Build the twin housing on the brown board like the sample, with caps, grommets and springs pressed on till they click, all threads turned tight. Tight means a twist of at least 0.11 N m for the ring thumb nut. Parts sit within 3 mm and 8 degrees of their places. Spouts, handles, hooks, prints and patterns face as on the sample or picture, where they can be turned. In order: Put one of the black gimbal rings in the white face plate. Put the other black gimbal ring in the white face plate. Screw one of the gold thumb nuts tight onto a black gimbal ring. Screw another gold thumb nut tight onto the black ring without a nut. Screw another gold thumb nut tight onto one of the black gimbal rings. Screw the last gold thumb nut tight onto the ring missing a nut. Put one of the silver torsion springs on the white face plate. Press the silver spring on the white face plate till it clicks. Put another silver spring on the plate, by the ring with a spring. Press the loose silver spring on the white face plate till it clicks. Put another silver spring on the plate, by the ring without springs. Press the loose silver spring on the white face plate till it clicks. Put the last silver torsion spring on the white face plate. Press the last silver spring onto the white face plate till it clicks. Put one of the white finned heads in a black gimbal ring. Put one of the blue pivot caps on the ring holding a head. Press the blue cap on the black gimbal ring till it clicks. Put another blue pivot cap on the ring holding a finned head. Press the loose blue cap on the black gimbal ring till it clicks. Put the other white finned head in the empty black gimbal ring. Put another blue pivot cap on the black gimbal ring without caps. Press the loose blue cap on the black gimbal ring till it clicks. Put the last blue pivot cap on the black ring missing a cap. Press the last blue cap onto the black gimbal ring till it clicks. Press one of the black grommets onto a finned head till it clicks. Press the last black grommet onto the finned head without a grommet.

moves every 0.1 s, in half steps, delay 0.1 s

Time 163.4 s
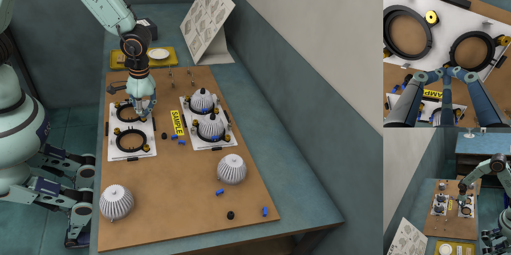C544 R464649422500600500494500600000t500492647i507503647m494503647e406522426

R500500500502382501500
R500500500501384498500
R500502500501388498500
R500510500500432500500
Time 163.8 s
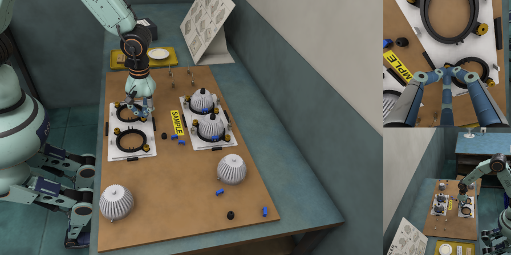C544 R464649422500600500418500558000t500492647i507503647m494503647e406522426

R500518500500486500500
R500516500500546500500m504497498
R500514500500594500500i496497498
R500514500499616502500i496498498
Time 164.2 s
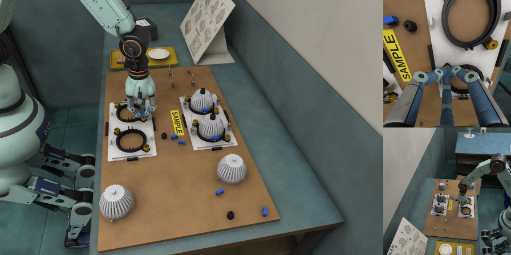C544 R464650422500600500410500544000t500491647i507502646m494502646e406523426

R500514500499620502500t500504498
R500514500500620500500
R500514500500620500500
R500514500499622502500
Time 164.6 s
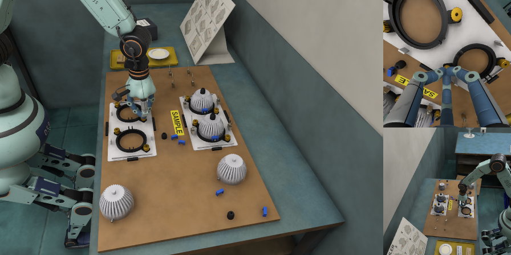C544 R464650422500600500477500597000t500491647i507502646m494502646e406523426

R500514500499622502500t500507496i492497496m507496496
R500514500499620502500t500513493i484493491m515492491
R498514499499622502500t500518490i478490486m521489486
R498514499499620502500t500518490m521489486
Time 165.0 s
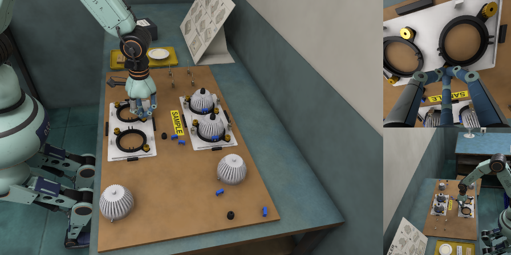C544 R464650422500600500562500579000t500491646i507501645m495502645e406523426

R498514499499622502500m521489486
R498514499499622502500t500518490
R497514501499620502500m521489486
R499514502500620500500t500519490i478490486m522489486
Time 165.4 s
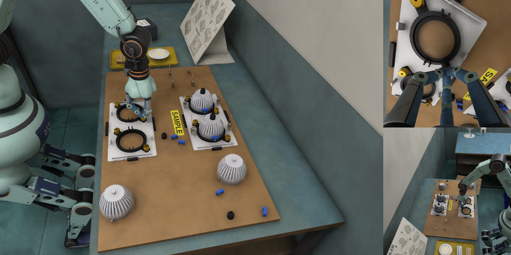C544 R464650422500600500600500501000t500492647i506501645m495502646e407523426

R499514502500622500500
R499514502499622502500
R499514502499620502500m522488485
R499514502500620500500
